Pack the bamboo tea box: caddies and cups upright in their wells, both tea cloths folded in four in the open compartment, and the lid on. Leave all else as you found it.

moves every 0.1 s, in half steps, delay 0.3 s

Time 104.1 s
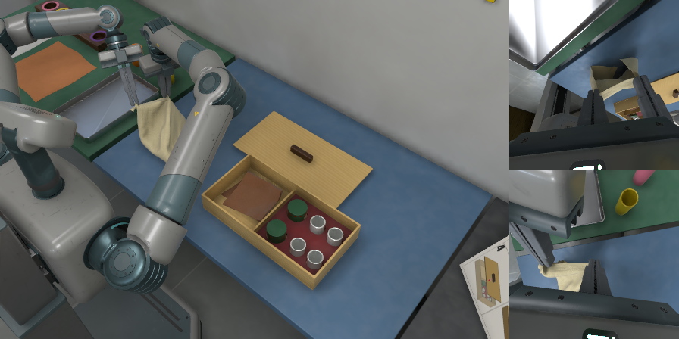C550 R430756550490598516587501550002e478686465 L408754535521579443593500536002e312704553

R456548471 L457548473
R442534452 L442536454
R437526445 L435526445
R435520443 L435520443
R435522443e486484502 L435520443e434520471
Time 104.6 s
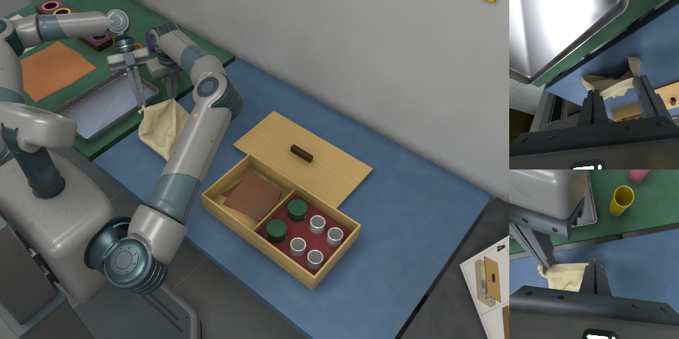C550 R428765553491598517587500550002e477690467 L407763538522580444593500536002e308708553

R435528445 L435528445
R438536447 L438536447
R444546450 L444546450
R448554454 L449554456
R455554459 L455552461
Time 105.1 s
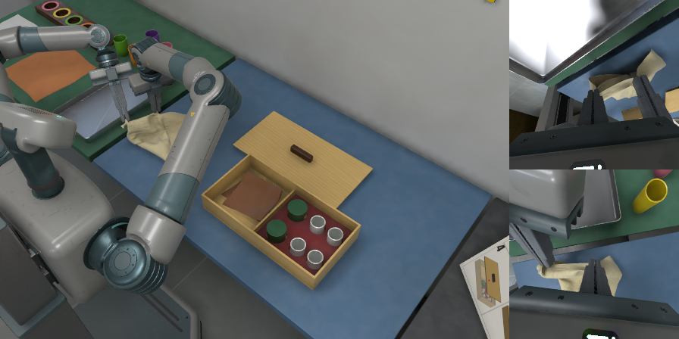C550 R415771542491598517587499550002e475686467 L393769527522580444593500536002e294713547

R462548466 L462548466
R475530475 L475530477
L486516485
hold
hold
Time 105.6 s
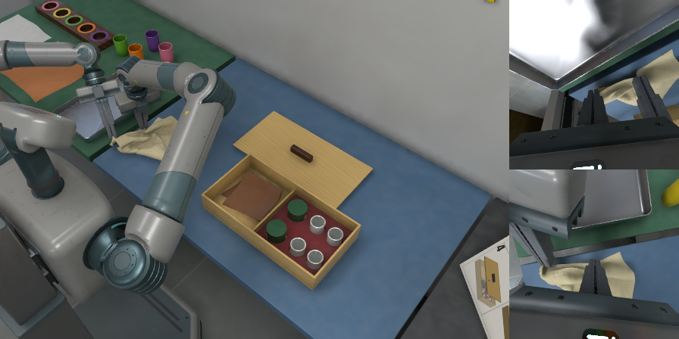C550 R405781534491598517587500550002e472688469 L384779519522580444593500536002e285719542

R500498498
hold
R500498498500500500525
hold
R500496498
R500494498
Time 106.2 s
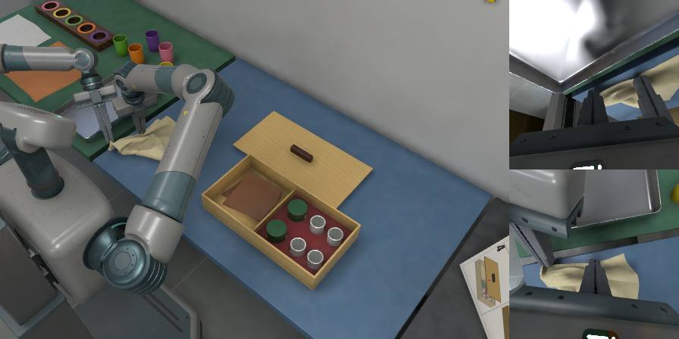C550 R404782533490598517587500550002e472688469 L383781518522580444593500536002e284720542

R502482498500498500500
R502462502500496500500
R509448509500486500503
R514444518500474498500
R519454526498464498500
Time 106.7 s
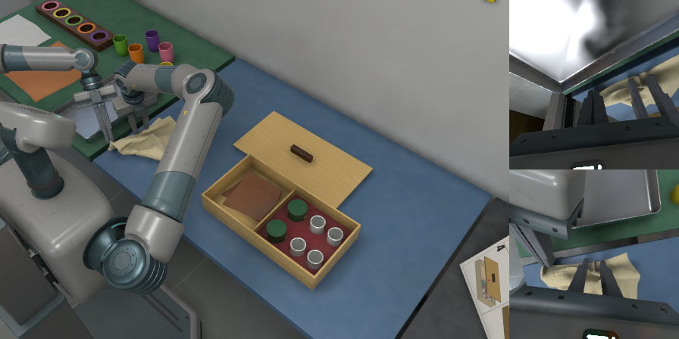C550 R404781533490598517587500550027e472687469 L383781518522580444593500536002e284720542

R524468531498458498500
R524482533498456500505
R524492533500456500500
R522498530500460500500
R519500524500466498500
